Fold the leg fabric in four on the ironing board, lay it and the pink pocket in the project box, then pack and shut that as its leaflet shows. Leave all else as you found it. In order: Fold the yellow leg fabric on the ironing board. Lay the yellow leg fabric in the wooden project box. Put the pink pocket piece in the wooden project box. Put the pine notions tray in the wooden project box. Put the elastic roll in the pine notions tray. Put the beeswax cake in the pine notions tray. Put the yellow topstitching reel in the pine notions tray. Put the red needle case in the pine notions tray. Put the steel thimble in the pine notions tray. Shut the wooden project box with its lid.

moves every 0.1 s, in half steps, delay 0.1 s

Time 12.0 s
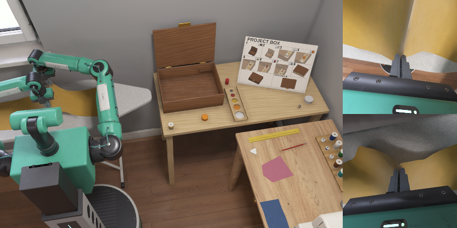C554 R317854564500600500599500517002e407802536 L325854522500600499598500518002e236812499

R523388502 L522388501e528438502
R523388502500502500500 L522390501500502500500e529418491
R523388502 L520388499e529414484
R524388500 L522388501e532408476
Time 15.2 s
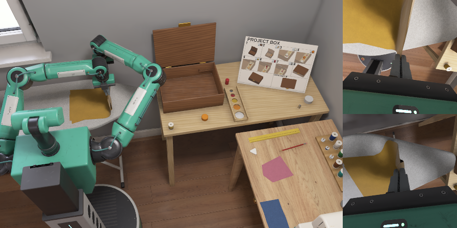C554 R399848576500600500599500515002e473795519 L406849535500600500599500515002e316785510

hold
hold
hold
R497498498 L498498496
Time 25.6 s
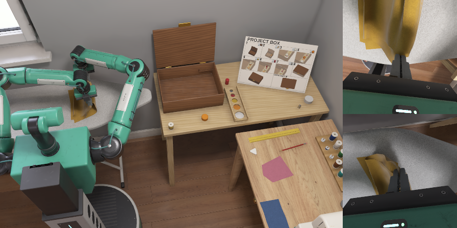C554 R367858574500600500598500522003e449796531 L377858528500600500598500522002e286783509

R453412487500508500500e455462495 L432412486499508502500
R450422484500518500500e450464494 L421422484499514502500
R450430484500528500500e449464493 L415430482500520500500
R451438483500532500500 L408438482500524500500
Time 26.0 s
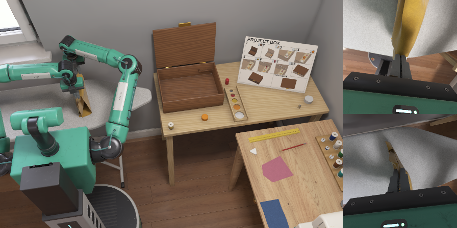C554 R358841571500600500599500513003e440787529 L363841526500600500599500515002e270777501

R449442482500530500500 L405442482499524502500
R456446479500532500500 L405446482499526502500
R463448479502534501500 L409448483499528502500e423508460
R480454476502536501500 L423456488502528501500
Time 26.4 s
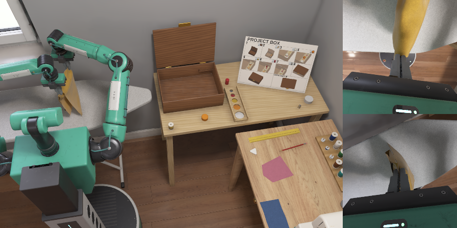C554 R348829568500600500599500489003e431781527 L343829523501600500600499496002e252778493

R496464475500536500500 L441466490500528503500
R512476476500538500500 L461478497499528502500
R523484477500538500500 L473484503499528502500
R532488476500538500500e527480482 L479488505500528500500
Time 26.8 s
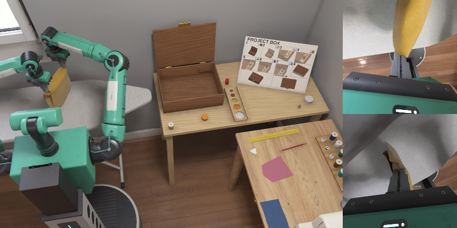C554 R347822563500600501593500463003e433776524 L331823522500600500597500476002e245781490

R537490475500538500500e533480481 L485490504502528501500
R538490473500538500500e535484481 L487492505502528501500
R537492475500538500500e534486483 L487492505500528500500
R536494476500536500500e532488483 L487494505500528500500
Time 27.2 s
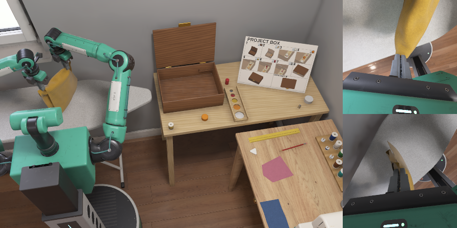C554 R355821558500600500580500439003e440772519 L328821523500600500590500457002e242784490

R532492479500534500500e530488482 L487494505500526500500
R527494482500526500500 L490494503500520500500
R519494487500518500500 L494494501500514500500
hold
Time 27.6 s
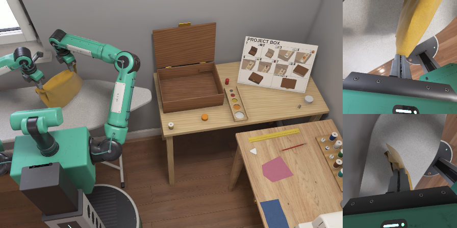C554 R360820554500600501565500424003e446769515 L325820524500600500582499442002e241786490

hold
R501498498
L500498497
R502498497500502500500
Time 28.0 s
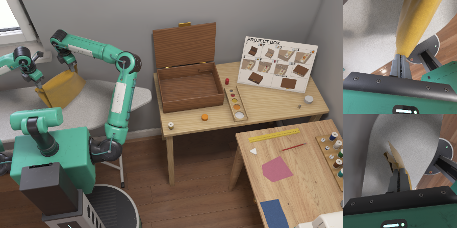C554 R361820554500600500563500422003e446769515 L325820525500600500581499441002e241786490

hold
L502498497
hold
hold
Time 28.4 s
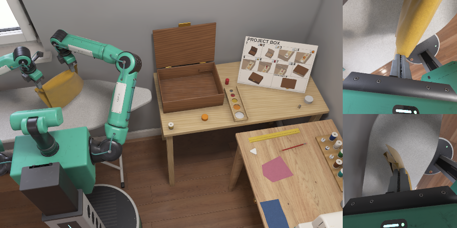C554 R361820554500600500562500422003e446769515 L325819525500600500581500441002e241786490

hold
hold
B500498499
B501491495
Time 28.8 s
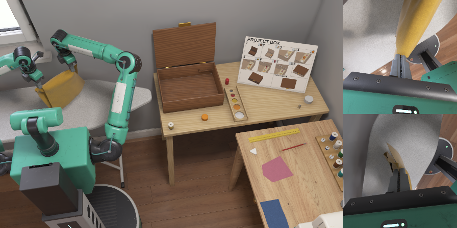C554 R361820554500600500562500422003e446769515 L325819525500600500581500441002e242786491

B503481489
R507498500 B504471483
B505462478
L508500499500500503500 B506454473
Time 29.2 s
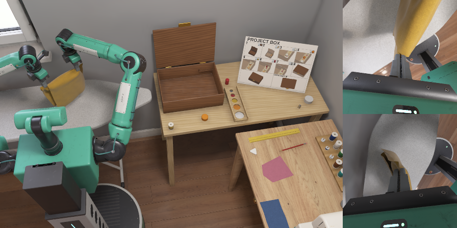C554 R374819556501600500560500420003e462769514 L337819528501600500579499438002e256786499

L503498495 B507446469
B508441465
B508436462
B508432460
